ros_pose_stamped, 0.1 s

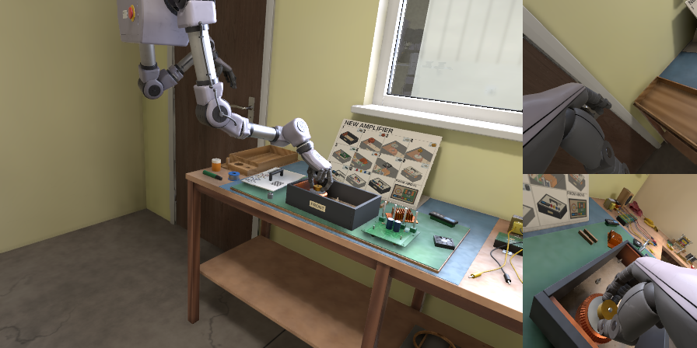R 464 -384 75, 1 0 -100, 45 -89 0, 26, tips 12 24 124, 22 64 125, 5 67 126, -12 43 56, -28 40 51. L 441 320 354, 0 0 -100, -100 0 0, 96, tips 15 12 123, 26 -105 124, 5 -106 125, -16 -106 122, -40 -102 103. Base. Camera -432 -1283 536, 55 77 -32, 83 -56 7
right_pose: {position: {x: 0.4639, y: -0.3840, z: 0.0749}, orientation: {x: -0.973, y: -0.230, z: -0.007, w: 0.001}}
right_gripper: {position: 0.0262}
right_thumb: {thumb_x: 0.0122, thumb_y: 0.0243, thumb_z: 0.1241}
right_index: {index_x: 0.0220, index_y: 0.0639, index_z: 0.1251}
right_middle: {middle_x: 0.0050, middle_y: 0.0671, middle_z: 0.1261}
right_ring: {ring_x: -0.0118, ring_y: 0.0430, ring_z: 0.0557}
right_little: {little_x: -0.0277, little_y: 0.0399, little_z: 0.0510}
left_pose: {position: {x: 0.4408, y: 0.3202, z: 0.3536}, orientation: {x: 0.708, y: -0.707, z: -0.001, w: 0.000}}
left_gripper: {position: 0.0960}
left_thumb: {thumb_x: 0.0150, thumb_y: 0.0120, thumb_z: 0.1231}
left_index: {index_x: 0.0259, index_y: -0.1055, index_z: 0.1244}
left_middle: {middle_x: 0.0050, middle_y: -0.1062, middle_z: 0.1253}
left_ring: {ring_x: -0.0161, ring_y: -0.1063, ring_z: 0.1217}
left_little: {little_x: -0.0397, little_y: -0.1020, little_z: 0.1032}
base: {forward: 0.0000, left: 0.0000, turn_left: 0.000}

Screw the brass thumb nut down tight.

right_pose: {position: {x: 0.4621, y: -0.3849, z: 0.0763}, orientation: {x: -0.974, y: -0.227, z: -0.001, w: 0.000}}
right_gripper: {position: 0.0261}
right_thumb: {thumb_x: 0.0133, thumb_y: 0.0239, thumb_z: 0.1240}
right_index: {index_x: 0.0218, index_y: 0.0632, index_z: 0.1248}
right_middle: {middle_x: 0.0050, middle_y: 0.0668, middle_z: 0.1248}
right_ring: {ring_x: -0.0116, ring_y: 0.0427, ring_z: 0.0561}
right_little: {little_x: -0.0273, little_y: 0.0392, little_z: 0.0513}
left_pose: {position: {x: 0.4396, y: 0.3203, z: 0.3534}, orientation: {x: 0.708, y: -0.707, z: -0.001, w: 0.001}}
left_index: {index_x: 0.0259, index_y: -0.1054, index_z: 0.1244}
base: {forward: 0.0000, left: -0.0002, turn_left: 0.000}
